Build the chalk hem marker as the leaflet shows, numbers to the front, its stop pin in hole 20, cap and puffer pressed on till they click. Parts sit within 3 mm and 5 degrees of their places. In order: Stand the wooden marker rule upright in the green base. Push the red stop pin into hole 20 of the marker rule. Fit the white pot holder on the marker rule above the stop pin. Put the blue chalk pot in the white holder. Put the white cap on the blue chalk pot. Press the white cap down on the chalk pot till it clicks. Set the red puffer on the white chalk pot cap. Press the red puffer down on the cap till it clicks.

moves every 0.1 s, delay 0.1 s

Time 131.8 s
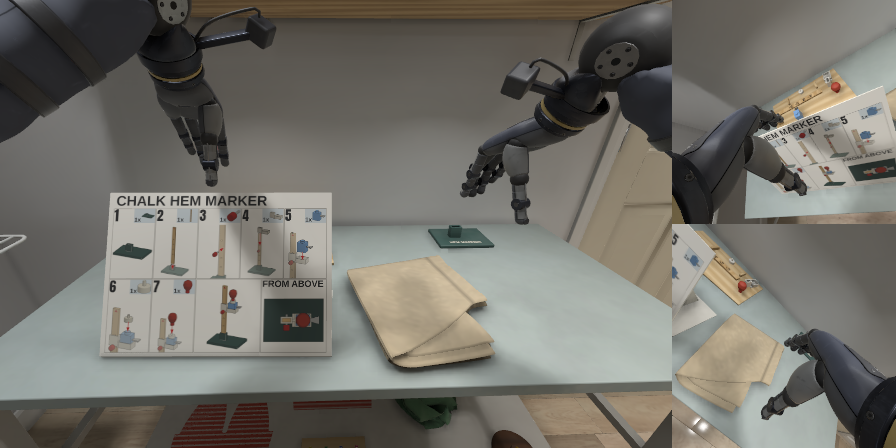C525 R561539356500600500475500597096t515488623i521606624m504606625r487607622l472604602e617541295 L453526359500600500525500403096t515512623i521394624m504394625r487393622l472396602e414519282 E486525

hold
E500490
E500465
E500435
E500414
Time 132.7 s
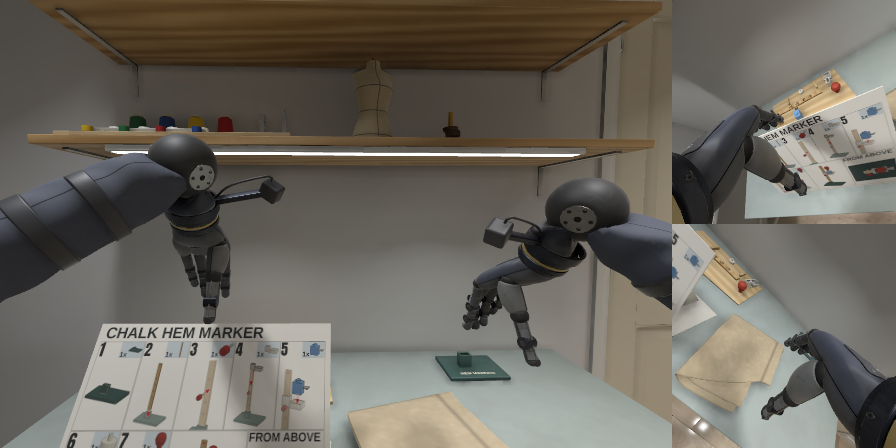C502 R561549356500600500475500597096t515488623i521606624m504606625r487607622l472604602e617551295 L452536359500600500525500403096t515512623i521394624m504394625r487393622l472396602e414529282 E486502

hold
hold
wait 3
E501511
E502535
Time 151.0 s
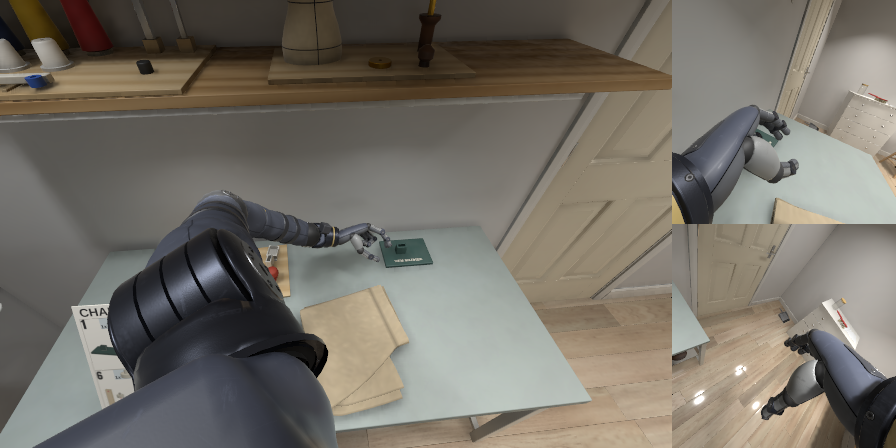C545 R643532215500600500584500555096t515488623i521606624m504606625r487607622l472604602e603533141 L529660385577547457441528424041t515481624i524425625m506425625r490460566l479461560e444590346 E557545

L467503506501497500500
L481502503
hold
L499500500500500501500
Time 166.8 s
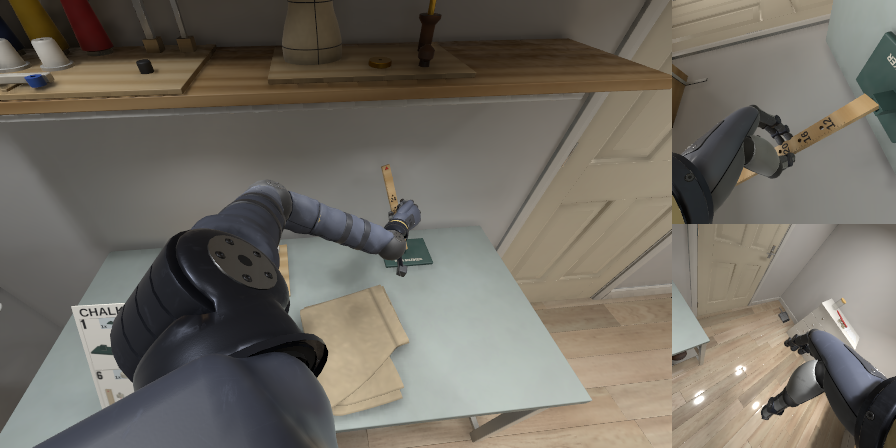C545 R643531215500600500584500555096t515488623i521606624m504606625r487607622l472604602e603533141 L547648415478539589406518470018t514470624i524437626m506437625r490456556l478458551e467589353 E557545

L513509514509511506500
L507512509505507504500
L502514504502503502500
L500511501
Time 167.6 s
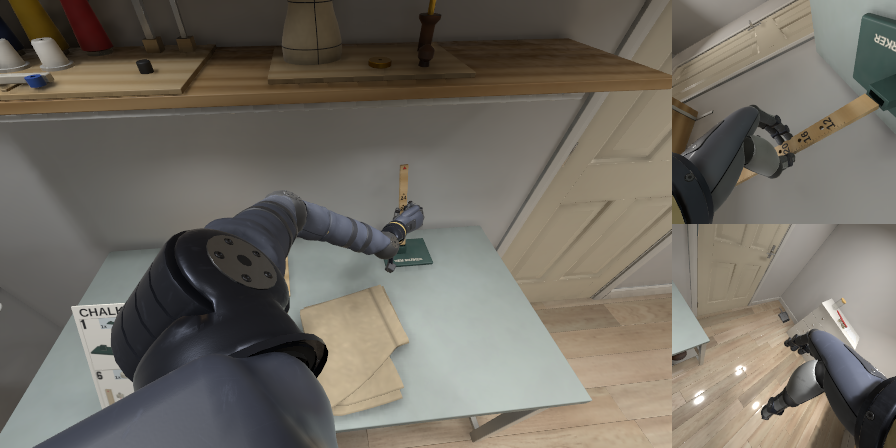C545 R643531215500600500584500555096t515488623i521606624m504606625r487607622l472604602e603533141 L553653422491524597401510489018t514470624i524437626m506437625r490456556l478458551e473594351 E557545

hold
hold
L502501500
L504503500
L504504499
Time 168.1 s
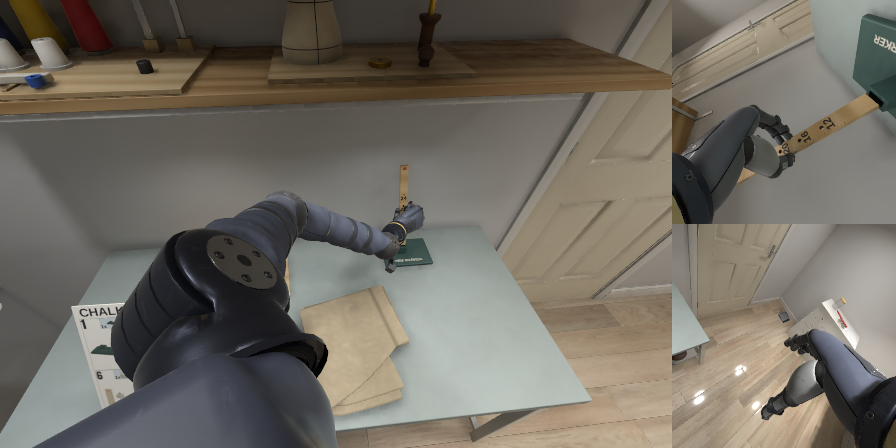C545 R643531215500600500584500555096t515488623i521606624m504606625r487607622l472604602e603533141 L554654422491524597401510489018t514470624i524437626m506437625r490456556l478458551e474594351 E557545

L501503500
L499502501
L497501502
L496500502
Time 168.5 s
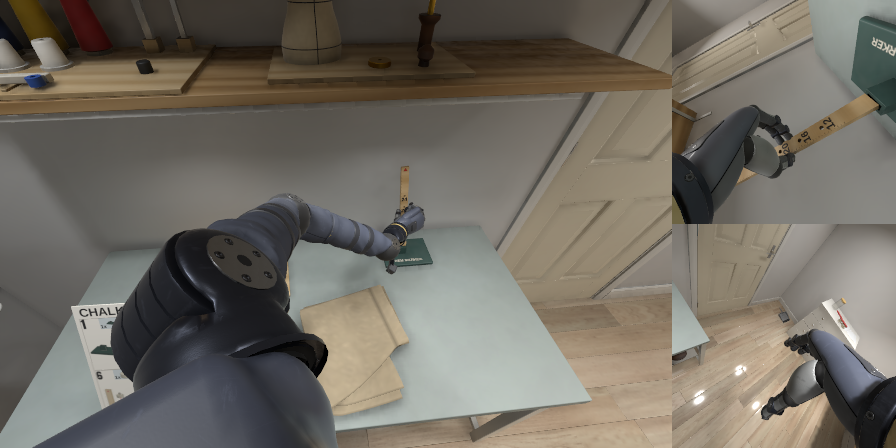C545 R643531215500600500584500555096t515488623i521606624m504606625r487607622l472604602e603533141 L554655422491524597401510489018t514470624i524437626m506437625r490456556l478458551e475595350 E557545

L497500501501500500500
L500500496504501501500
L503501491507501503500
L505501487510501504500
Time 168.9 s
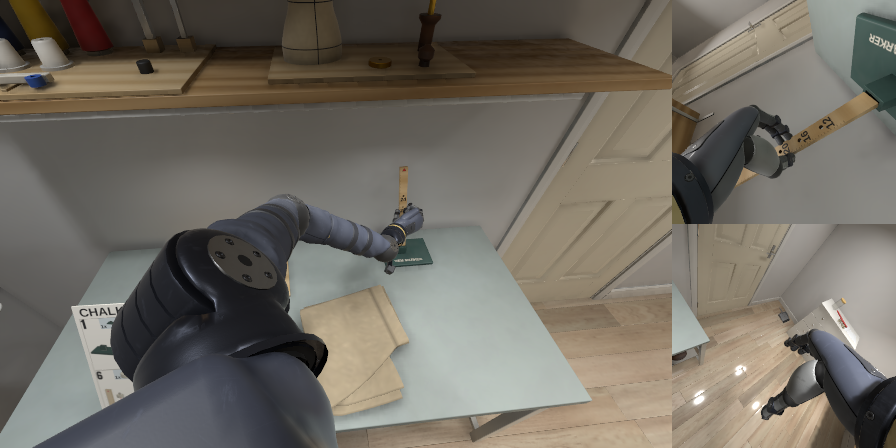C545 R643531215500600500584500555096t515488623i521606624m504606625r487607622l472604602e603533141 L554655421492520598401509490018t514470624i524437626m506437625r490456556l478458551e475595350 E557545

L505502486511500504500
L505503486511500504500
L506505487510501504500
L504505492
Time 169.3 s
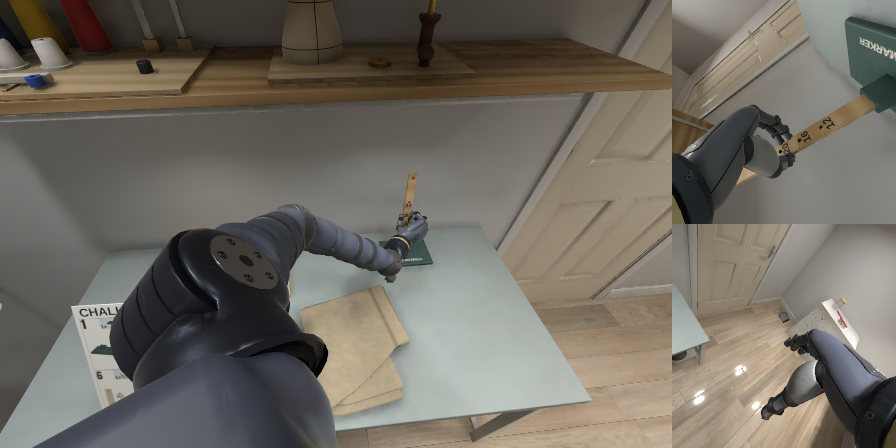C545 R643531215500600500584500555096t515488623i521606624m504606625r487607622l472604602e603533142 L556655416492505600400505491018t514470624i524437626m506437625r490456556l478458551e478599347 E557545

L502504496503500501500
hold
hold
hold
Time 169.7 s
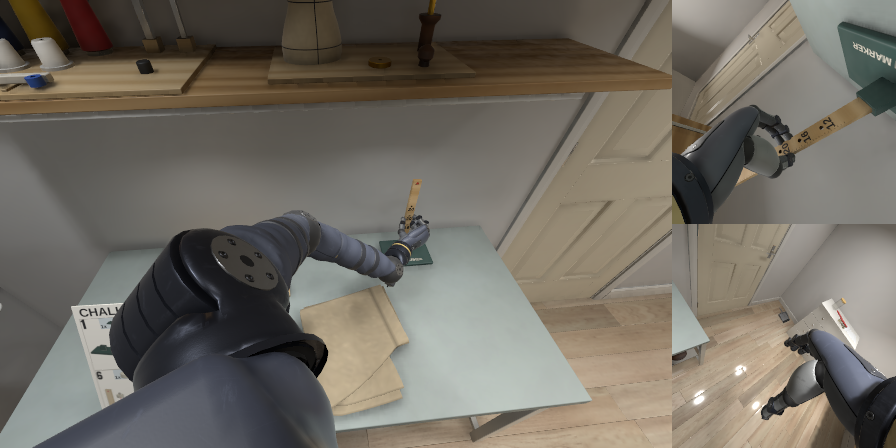C545 R643531215500600500584500555096t515488623i521606624m504606625r487607622l472604602e603533141 L557657414492500600400503492018t514470624i524437626m506437625r490456556l478458551e480601345 E557545

hold
L500502500
L500505500
L500509500e507502497
L500512500
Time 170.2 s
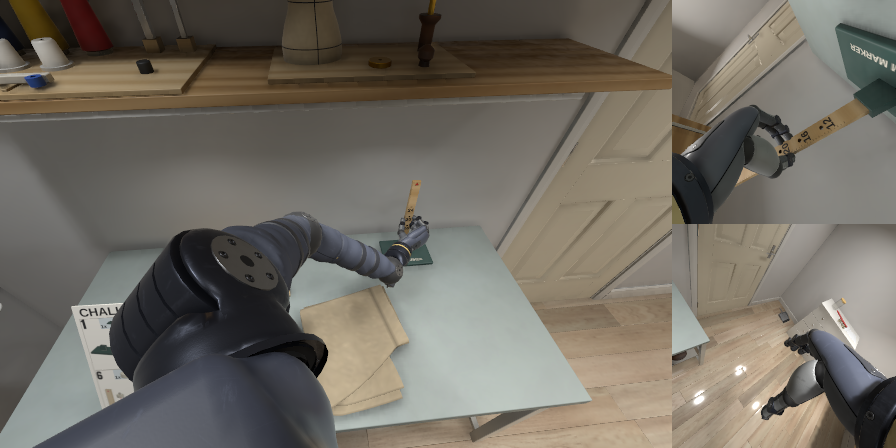C545 R643531215500600500584500555096t515488623i521606624m504606625r487607622l472604602e603533141 L557658414492500600400503492018t514470624i524437626m506437625r490456556l478458551e481602345 E557545

L500512500
L499511499
L500508499
L500505500
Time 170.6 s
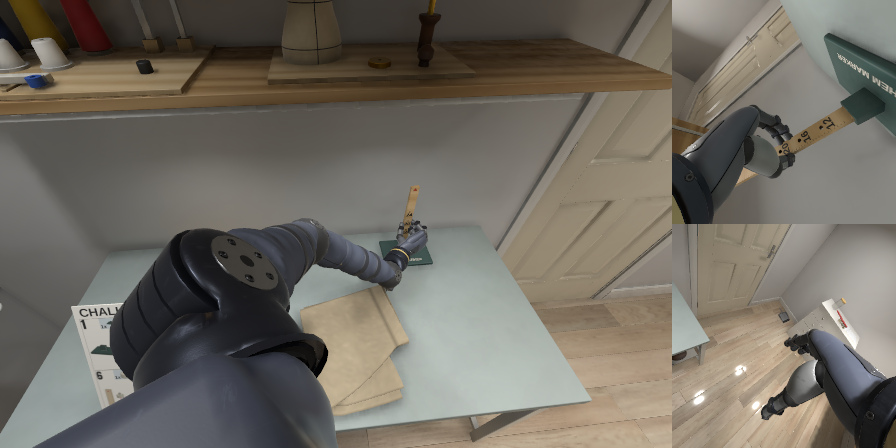C545 R643531215500600500584500555096t515488623i521606624m504606625r487607622l472604602e603533141 L557663414492500600400503492018t514470624i524437626m506437625r490456556l478458551e484604343 E557545

hold
hold
Lt506468486
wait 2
Rr500499500
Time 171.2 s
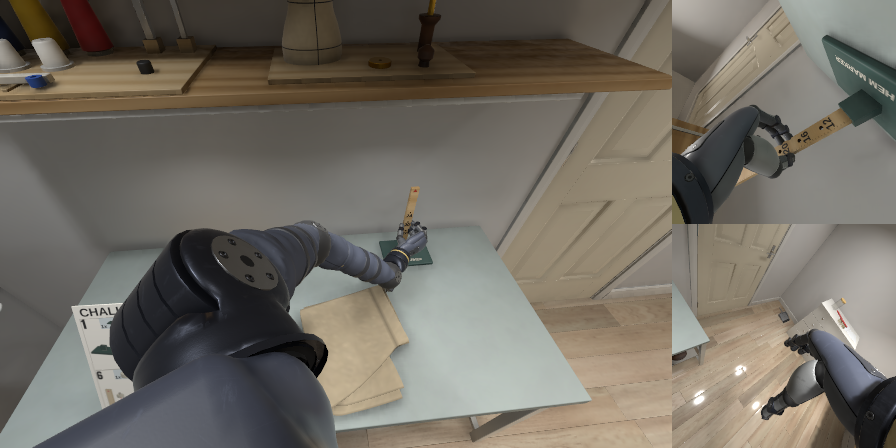C545 R643531215500600500584500555096t515488623i521606624m504606625r487607622l472604602e603533142 L557664414492500600400503492018t514470624i524437625m506437625r490456556l478458551e485605342 E557545

Ri501500500m501500500r500480501l501492504
Ri502500500m502500500r501448487l503463506
Ri502500500r502438457l507439486
Rr502459447l506447460
Rr502486461l505474456
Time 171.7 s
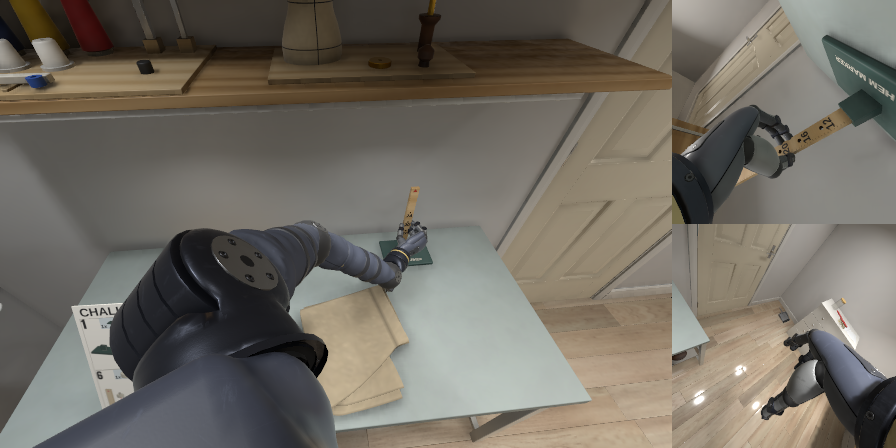C545 R643532215500600500584500555096t515488623i523605624m506606625r488554607l474565607e603533142 L557664414492500600400503492018t514470624i524437625m506437625r490456556l478458551e485605342 E557545

Rr501498487l501496474
Rr500500498l500500492
R500501501t500504501i500493501m500496500r500500497l500500495 Lt505475491i497514496m499513495
R502509501t500512501i500485501m500488500r500501497 Lt502491498i499505499m500504499
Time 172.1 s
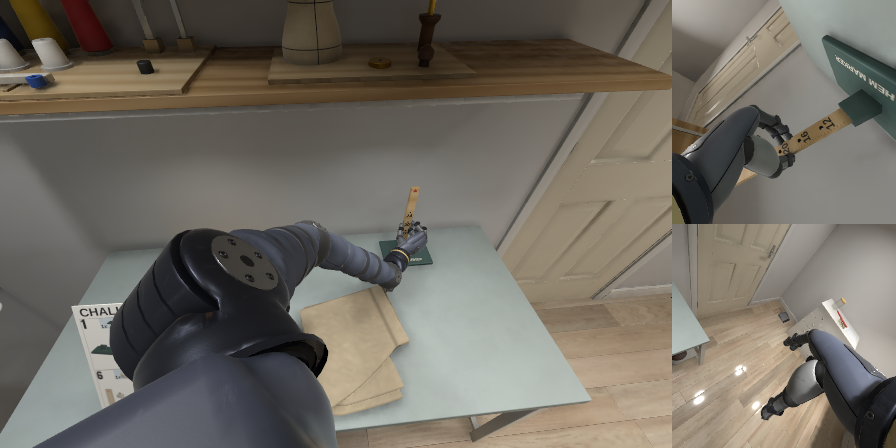C545 R643531215500600500584500555096t515488623i523606624m506606625r490539569l479539564e603533142 L557664414492500600400503492018t514470624i524437625m506437625r490456556l478458551e485605342 E557545

R504519501500501500500i501486501m500488500 Lt500501500i500499500m500499500
R506528502t500513500i501489500m500488500 L500501498t500502500i501498500m500498500
R507534502501501501500t500512500i500489500m500488500 L500501496t500503499i500497499m500497499
R508538502501501501500t500513500i500489500m500488500 L501499489t500503500i500496500m500496500
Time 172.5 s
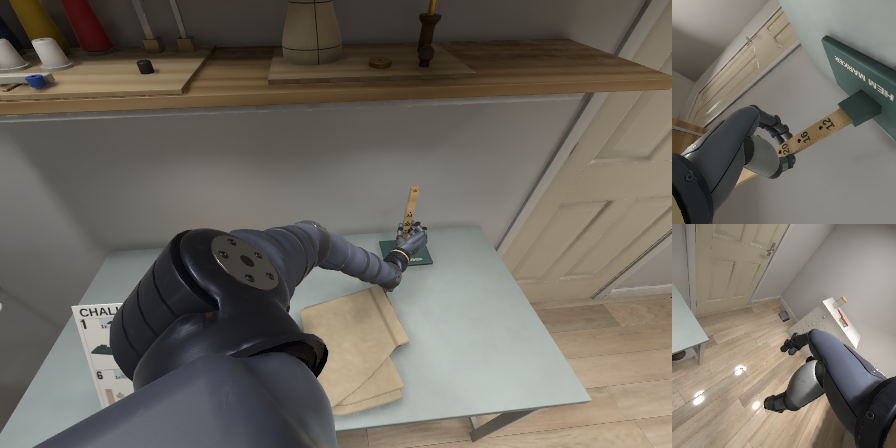C545 R645539215500600500584500554076t515501624i524589626m506593625r490540566l479539560e603536139 L557664414492500600400503492022t514472624i524435626m506435626r490456556l478458551e485605342 E557545

R508539502501501500500t500513500i500489500m501488500 L504496481t501508500i500491500m500492500r500502504l500502503
R507539502501501500500t500511500i500489500m501488500 L508489471499501502500t501506501i500493500m500494500r500501503l501503505
R507539502501502500500t500510500i500494500m500490500 L513479465497502504500r500502507l501502506
R507539502501502500500t500502500i500496500m500495500 L518468462496503505500r500501504e488484514
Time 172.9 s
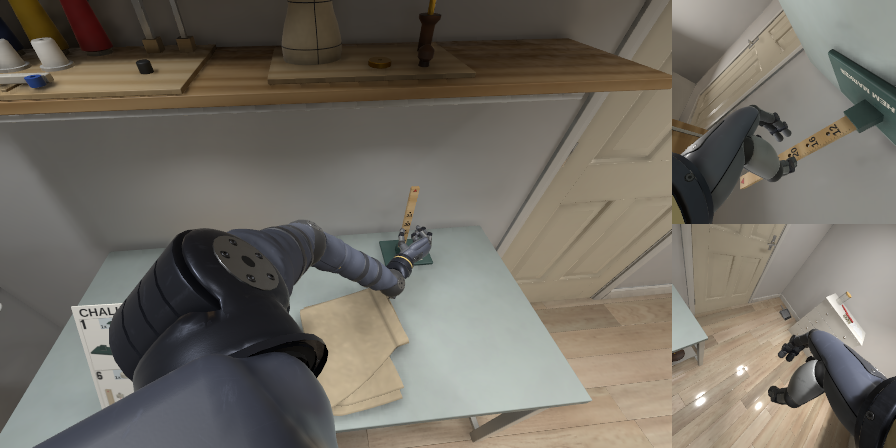C545 R648555216499600501585500553045t515516624i524575626m507578625r490540566l479539560e601543135 L559662406493501600400502493036t514479624i524428626m506428625r490458558l478460553e482604343 E557545

R507539502t500502500m500497500 L523460462496503506500r500500504l500500504e493481514
R508539502501501501500t500502499i500497499m500498499 L526455462495503508500r500500502l500500502e498481513
R509539502t501512498i499493499m500493498r500500498l500501498 L527453462495504508500r500500502l500500502e503483511
R508540502501502500500t500503500i500498500m500498500r500500499l500501499 L527454462495504508500e508484509
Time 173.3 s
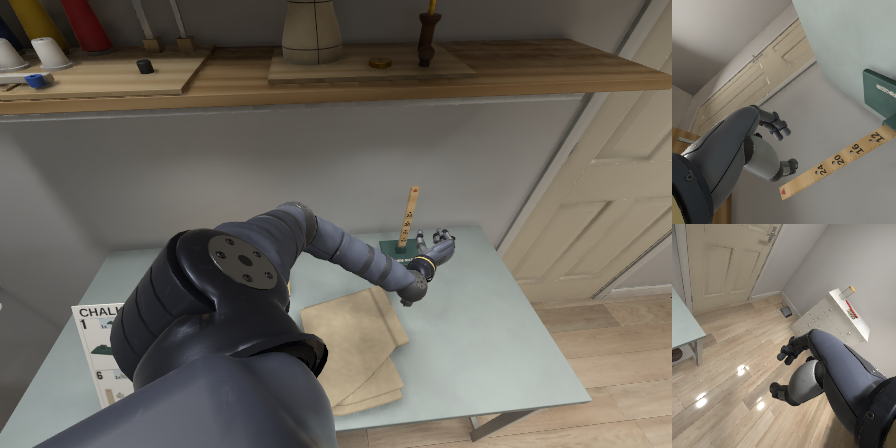C545 R651572217498600503586500551036t515521624i524571625m506572625r490540566l479539560e600547133 L568646389497508600400492497038t515480625i524427625m506427625r490459564l478461558e478597349 E557545

R507539502t500509498i499496499m500496499r500500498l500501498 L526454463495504508500r500501501e514485507
R507539502501501500500t499495501i500504500m500504501r500500501l500500501 L527454463495504508500r500501501
R508539502501501500500m500503501 L527454463495504508500r500501501
R508539502501502500500 L527454462494504508500
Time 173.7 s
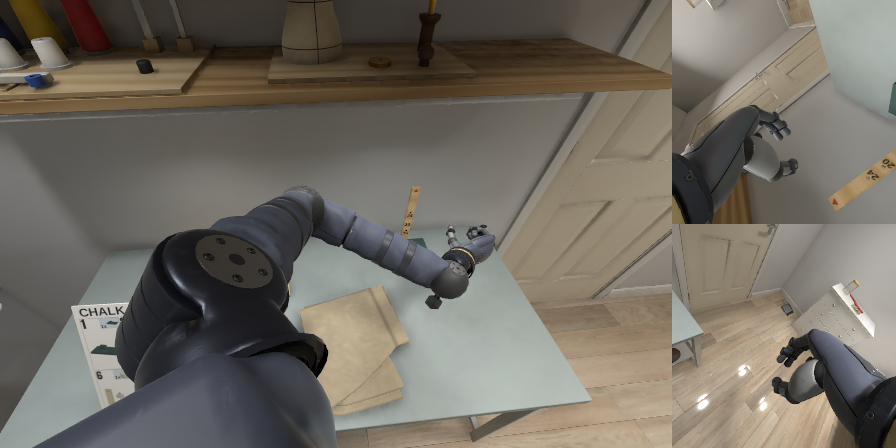C545 R654589218498600504587500550024t515529623i523567625m506568624r490540565l478540559e599551132 L580627373502515599402481505038t515480625i524427625m506427625r490460565l478461559e484591352 E557545

R508539502 L526454462494504508500
R508539502501501500500e504504505 L526453462495504508500e538482497
R508538503501501500500 L527453463495504508500e542479494
R507536503501502500500 L527454463494504508500e544479490
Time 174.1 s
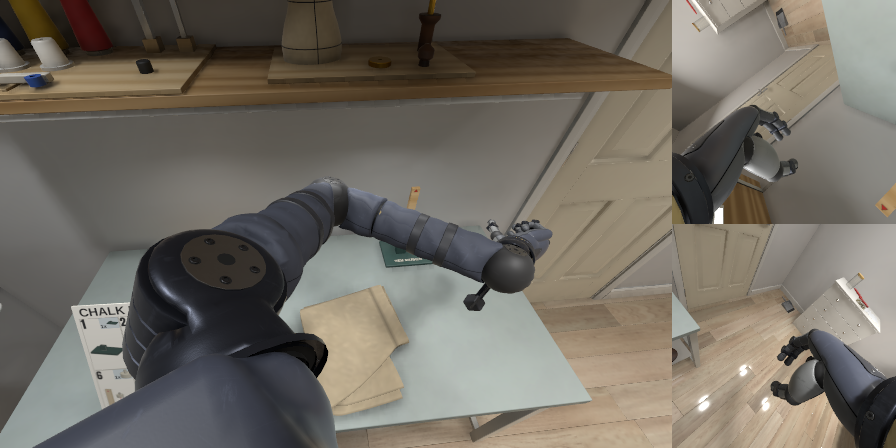C545 R658607219497600505588500548033t515523624i523571625m507571625r490540566l478539560e600554133 L592607357505524597405470513038t515480625i524427625m506427625r490460566l478461559e498585351 E557545

R506534502 L526455463494504508500e544479486
R505525501501501500500 L525456465495503507500e542477484
R503516500 L522460468496503506500
L516470476497503505500
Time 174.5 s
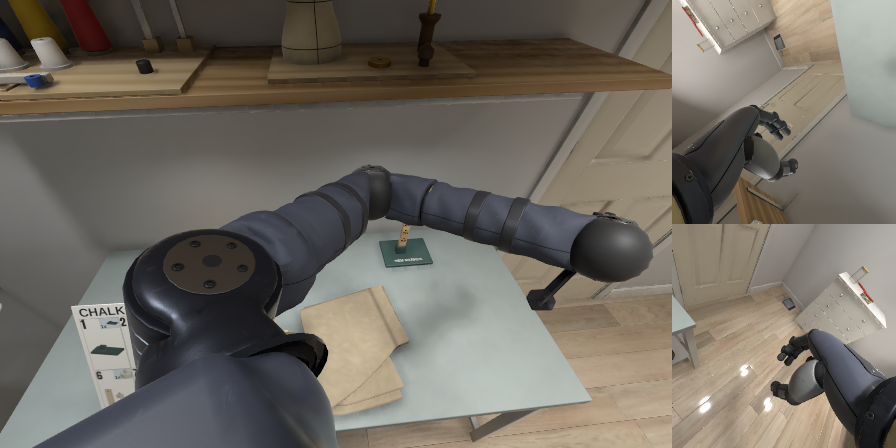C545 R661621220497600506589500546034t515522624i523571625m507571625r490540566l478539560e602557136 L603588341508533594411461521038t515480625i524427625m506427625r490460566l478461559e516575346 E557545

R499502500500500500500 L510481485497502503500
R499499501 L504491493
L501497499
L500500501500500500500
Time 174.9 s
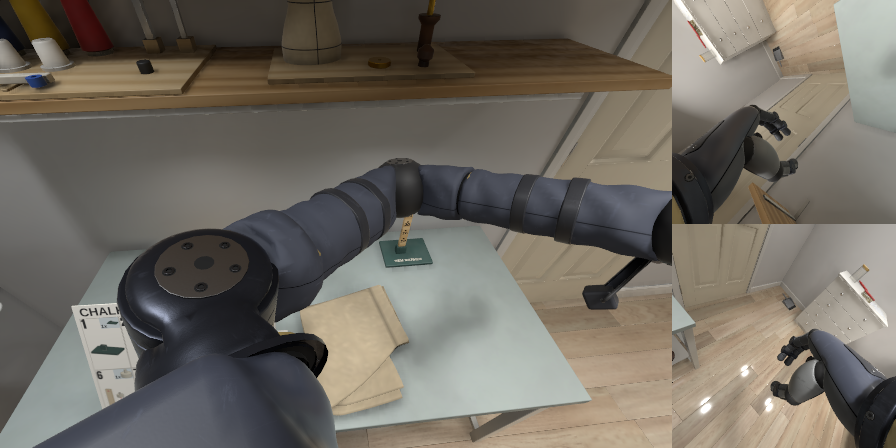C545 R661623220497600506589500546034t515522624i523571625m507571625r490540566l478539560e603557137 L609579333509537593413457525038t515480625i524427625m506427625r490460566l478461559e525570342 E557545

hold
hold
R500504500e500504500 L500504500e500504500
R500511500e500511500 L500511500e500511500
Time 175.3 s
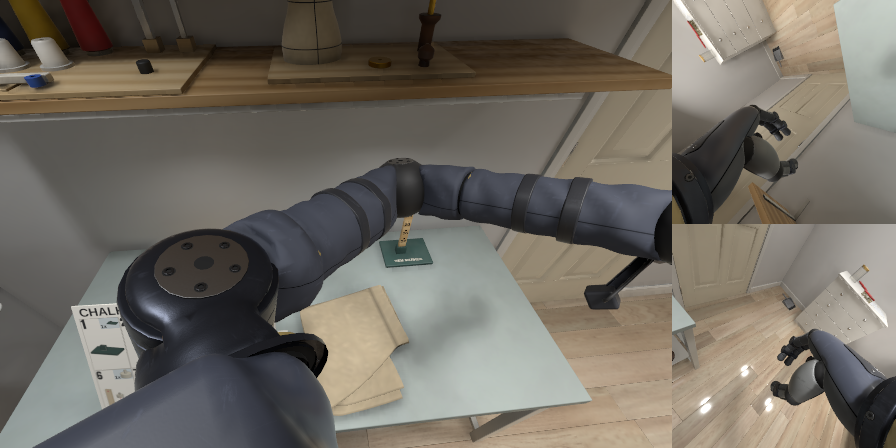C545 R661622220497600506589500546034t515522624i523571625m507571625r490540566l478539560e603557137 L609579333509537593413457525038t515480625i524427625m506427625r490460566l478461559e525570341 E557545

R500518500e500519500 L500519500e500518500
R500524500e500522500 L500524500e500522500
R500528500e501524501 L500528500e499525500
R500525500e500523501 L500525500e499524500
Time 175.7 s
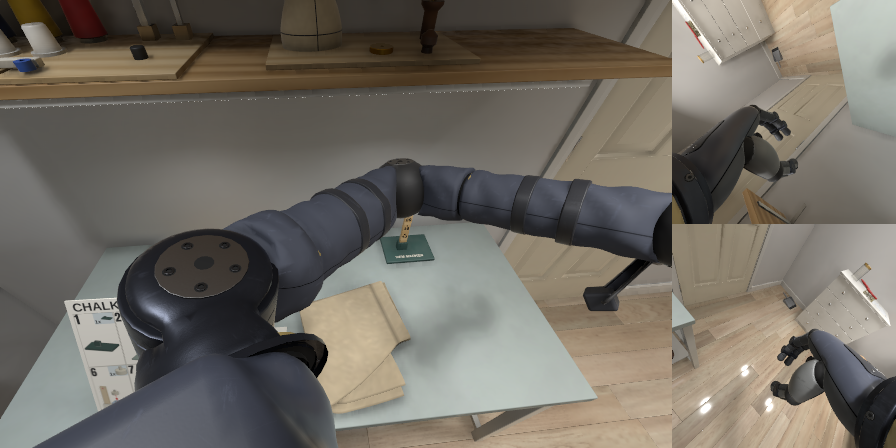C545 R661623220497600506589500546034t515522624i523571625m507571625r490540566l478539560e603557137 L609580333509537593413457525038t515480625i524427625m506427625r490460566l478461559e525570341 E557545

R500520500e500520500 L499521500e500521500
R499520500e500521500 L499520500e500520500
R499520500e500521500 L499519501e500520500
R500519500e500520500 L500519501e500520500
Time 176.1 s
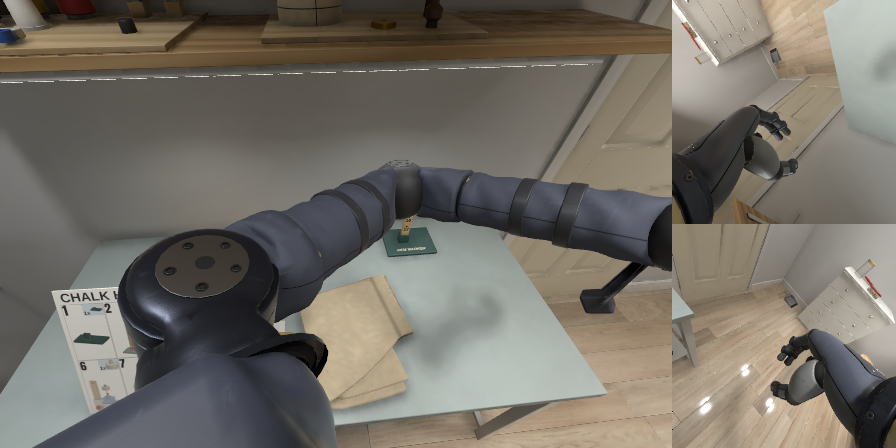C545 R661624220497600506589500546034t515522624i523571625m507571625r490540566l478539560e603558137 L609581333509537593413457525038t515480625i524427625m506427625r490460566l478461559e525571342 E557545

R500518500e500519500 L500519500e501520500
R500519500e500521500 L500519500e501520500
R500515500e500521499 L500515500e502518500
R500508500 L500508500e501510500
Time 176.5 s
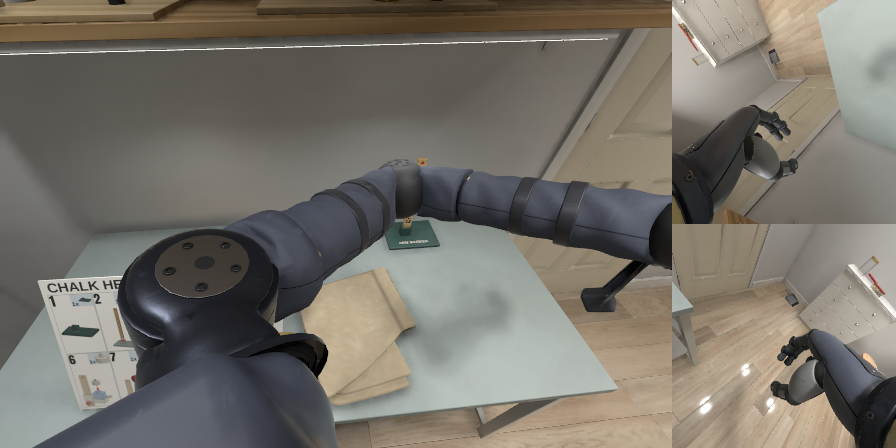C545 R661624220497600506589500546034t515522624i523571625m507571625r490540566l478539560e603557137 L609580333509537593413457525038t515480625i524427625m506427625r490460566l478461559e525570342 E557545

Le501503499
hold
hold
hold
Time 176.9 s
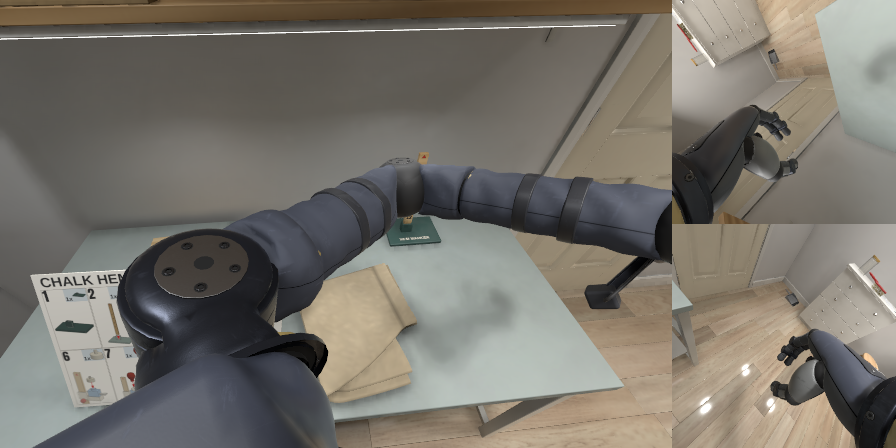C545 R661622220497600506589500546034t515522624i523571625m507571625r490540566l478539560e603557137 L609579333509537593413457525038t515480625i524427625m506427625r490460566l478461559e525570341 E557545

hold
B500500501
B500500505
B500500511
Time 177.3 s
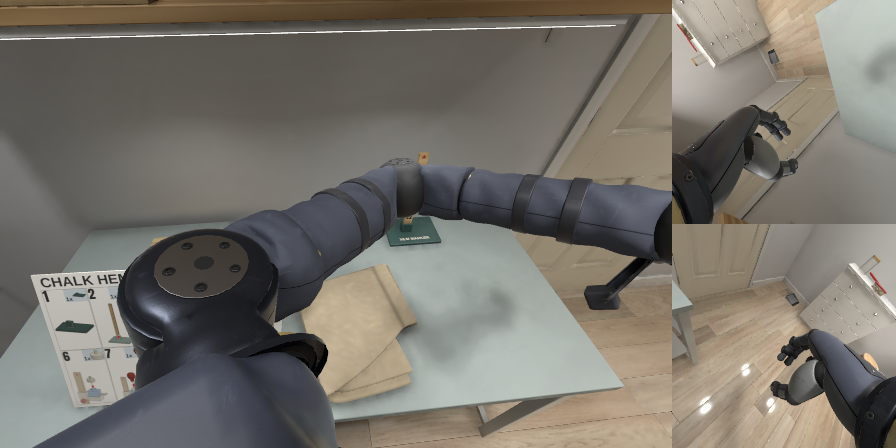C545 R661623220497600506589500546034t515522624i523571625m507571625r490540566l478539560e603557137 L609579333509537593413457525038t515480625i524427625m506427625r490460566l478461559e525570341 E557545

B500500517
B500500522
L499500501 B500500526
R500500501 B500500531
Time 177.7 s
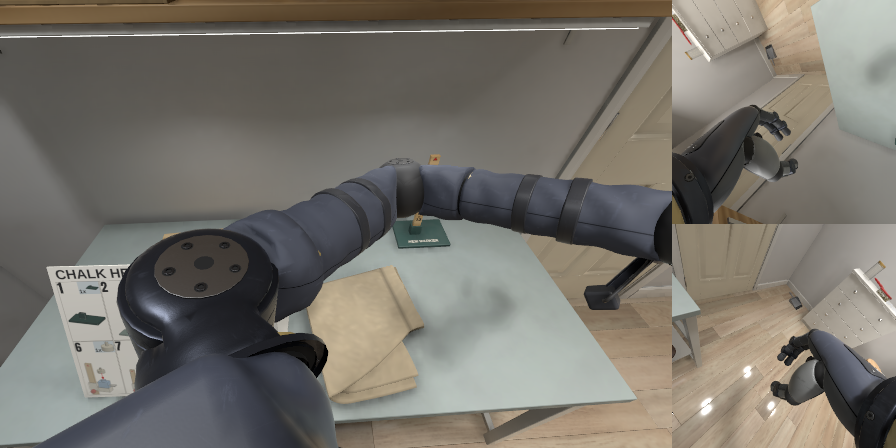C545 R661623220497600506589500546034t515522624i523571625m507571625r490540566l478539560e604557138 L609579333508537593413457525038t515480625i524427625m506427625r490460566l478461559e524570342 E557545

B500500536
L499500501 B500500541
R499500501 B500500546
B500500550
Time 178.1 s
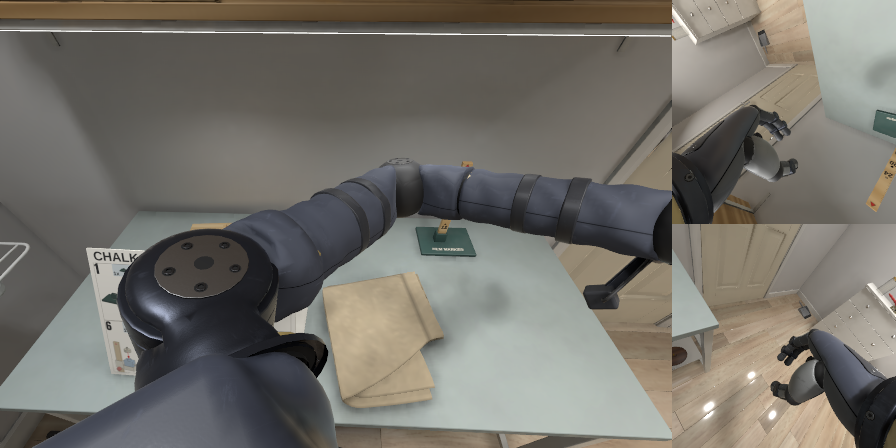C545 R661623221497600506589500546034t515522624i523571625m507571625r490540566l478539560e603557137 L609579334509537593413457525038t515480625i524427625m506427625r490460566l478461559e525570342 E557545

B500500554
R500499501 B500500558
B500500563
L499500501 B500500566
